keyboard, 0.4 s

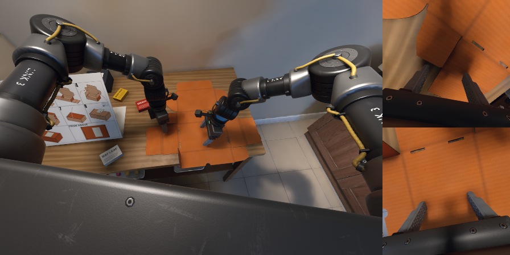R 62 657 340, -34 94 -4, -12 0 99, 85. L -141 644 388, -3 99 -10, 45 -8 -89, 69. Base. Head 8 60. Camera 1474, 0 87 50, 100 0 0

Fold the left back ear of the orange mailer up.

L> d11 w1
